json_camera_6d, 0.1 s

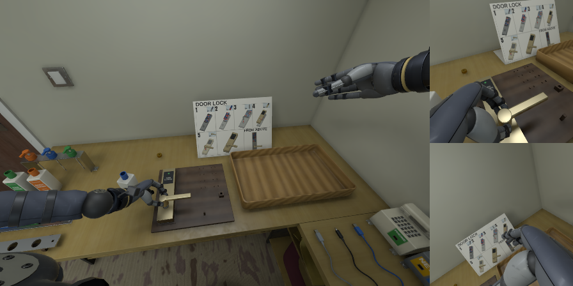R 259 -136 412, -78 16 61, 50 -43 75, 96, tips 15 -12 123, 21 106 124, 4 106 125, -13 107 122, -28 104 102. L -199 211 627, 53 64 56, 0 66 -75, 21, tips 14 -28 124, 24 -64 125, 6 -64 125, -10 -43 56, -22 -42 51. Camera 1472, 0 -75 -67
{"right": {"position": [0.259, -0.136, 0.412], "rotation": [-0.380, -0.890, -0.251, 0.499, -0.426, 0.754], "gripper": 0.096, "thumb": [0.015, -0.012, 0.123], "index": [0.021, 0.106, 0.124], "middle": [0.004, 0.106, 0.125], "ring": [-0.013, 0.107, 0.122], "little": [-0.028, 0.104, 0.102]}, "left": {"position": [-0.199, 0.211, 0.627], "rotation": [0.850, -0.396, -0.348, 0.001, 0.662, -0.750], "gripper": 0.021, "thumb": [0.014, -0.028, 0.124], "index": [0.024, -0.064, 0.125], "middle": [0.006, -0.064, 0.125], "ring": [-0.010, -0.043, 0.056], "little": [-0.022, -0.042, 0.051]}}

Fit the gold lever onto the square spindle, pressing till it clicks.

{"right": {"position": [0.260, -0.136, 0.412], "rotation": [-0.380, -0.890, -0.251, 0.499, -0.426, 0.755], "gripper": 0.096, "thumb": [0.015, -0.012, 0.123], "index": [0.021, 0.106, 0.124], "middle": [0.004, 0.106, 0.125], "ring": [-0.013, 0.107, 0.122], "little": [-0.028, 0.104, 0.102]}, "left": {"position": [-0.199, 0.215, 0.631], "rotation": [0.849, -0.397, -0.349, 0.001, 0.662, -0.750], "gripper": 0.006, "thumb": [0.018, -0.054, 0.115], "index": [0.022, -0.051, 0.120], "middle": [0.006, -0.051, 0.119], "ring": [-0.010, -0.043, 0.056], "little": [-0.021, -0.042, 0.051]}}
